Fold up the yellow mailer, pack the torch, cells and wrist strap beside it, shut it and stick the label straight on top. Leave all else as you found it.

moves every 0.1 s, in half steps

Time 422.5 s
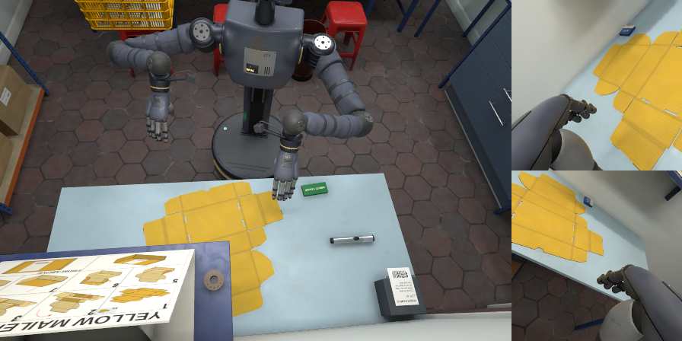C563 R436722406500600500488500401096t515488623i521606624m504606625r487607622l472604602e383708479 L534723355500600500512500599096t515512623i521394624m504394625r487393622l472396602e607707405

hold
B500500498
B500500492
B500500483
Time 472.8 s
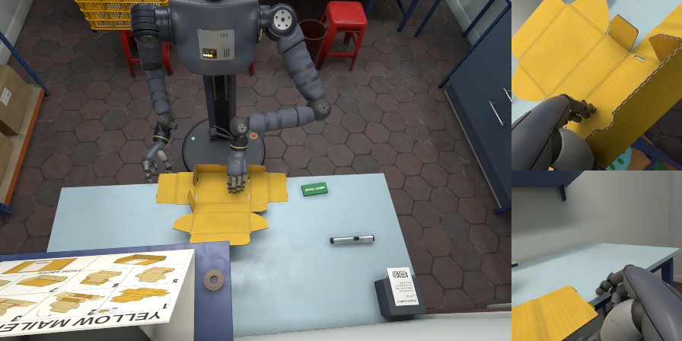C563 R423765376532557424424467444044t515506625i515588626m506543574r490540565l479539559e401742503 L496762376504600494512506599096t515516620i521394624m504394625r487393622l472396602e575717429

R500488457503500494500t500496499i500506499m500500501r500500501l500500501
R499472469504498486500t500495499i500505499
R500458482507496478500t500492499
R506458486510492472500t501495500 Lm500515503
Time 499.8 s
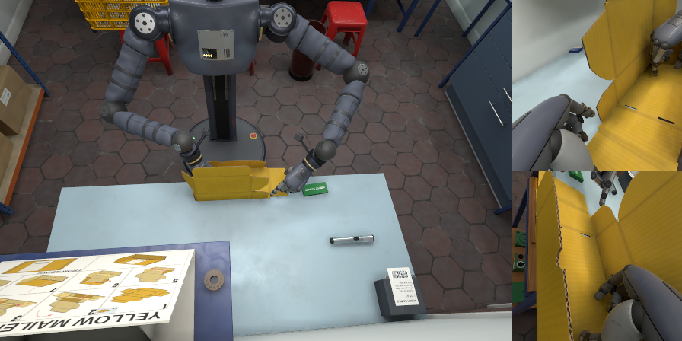C563 R474761367493599489582499443030t514515624i515577626m506543574r490541566l478539560e385722419 L539754367458590512551513585070t515512623i515398625m506457574r490460567l479461560e605694449

Ri500504500 L466498504500498496500
L467496527497492490500
Rt506504500 L472496540497488486500
Ri500503500 L471496543496488484500i500495498
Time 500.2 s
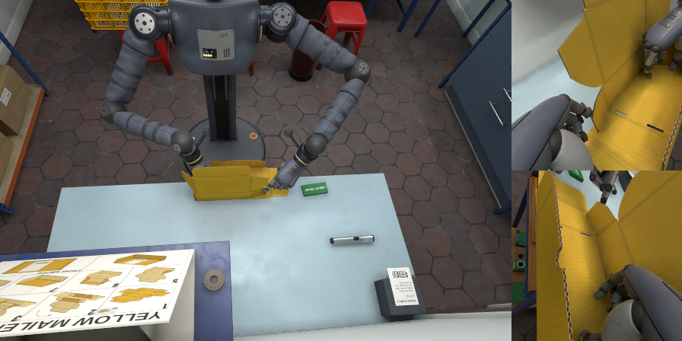C563 R474761367493599489582499443030t514515624i515578625m506543574r490541566l478539560e385722419 L533754372464593509548511587070t515512623i515398625m506457574r490460567l479461560e607690450

L463496540495488482500i500494498
Rt507504500 L457496534494488480500i501494498
L453498523492492481500i501495498
Rt507504500 L449498511491496482500
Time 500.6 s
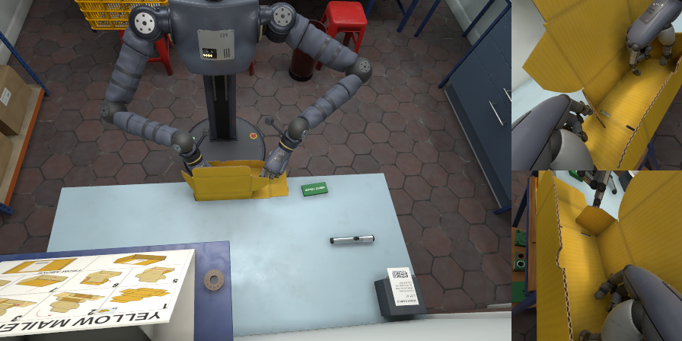C563 R473761367493599489582500443030t515516624i515578625m506543574r490541566l478539560e385722419 L524753380477597501542509590072t515512623i514393623m506457574r490460567l479461560e607690450

L450498495490504481500e473518458
L453502480489512479500i502497499
L459504465490518481500
Rt507505501 L468504458491522482500i502495498
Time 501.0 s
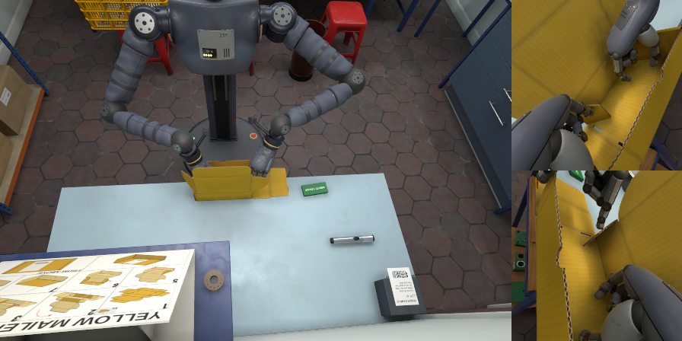C563 R473761367493599489582499443030t515516624i515578625m506543574r490541566l478539560e385722419 L516752378490599495548509587071t515513622i515396624m506457574r490460567l479461560e600694440

L472502456490524485500
R498526501 L471502463488524490500t501498501
Ri500501500 L464498476484526495500i500494498
L459494488483526498500t500497501
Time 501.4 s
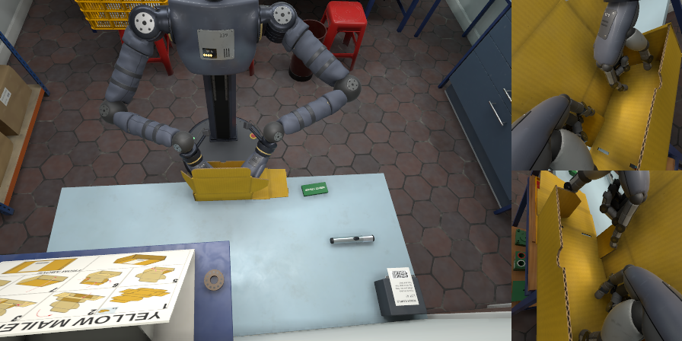C563 R473761367492599489582500443030t515516625i515579625m506543574r490541566l478539560e385722419 L509752370498599487564511576073t515514622i517396624m506457574r490460567l479461560e595694432

Ri499501500 L456496494488516504500t500496501i499496498
L453496498497504511500i499501500
Rt507504500i500500501 L456498503502490517500i499502501
L464498505505480518500
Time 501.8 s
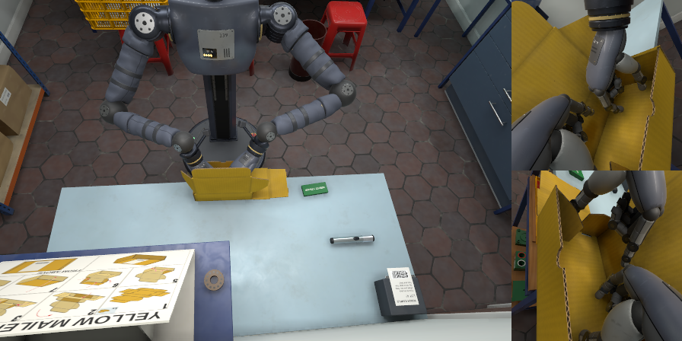C563 R473761367492599490582500443030t515516625i514579625m506543574r490541566l478539560e385722419 L499750369492598480570520569071t514512623i516395624m506457574r490460567l479461560e591698430

L477494512508476519500
L492484515506474520500t502499500
L512468510503476519500t502499500
Rt506504499 L530456505500482518500t502498500e530490531
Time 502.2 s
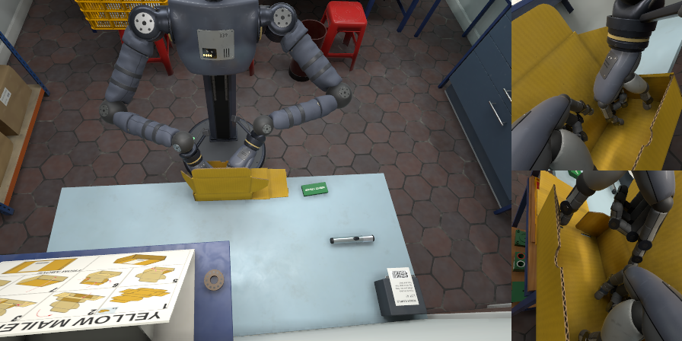C563 R473761367493599489582500443030t515516625i515578626m506543574r490541566l478539560e385722419 L496746372480596482551526582068t515509623i515394624m506457574r490460567l479461560e591703435

Ri500500499 L547454507495482516500t502499500e541482544
L558460512490480515500
L571474519487476514500t500503500
Rt506505500i500499500 L578486524484472513500t499504500
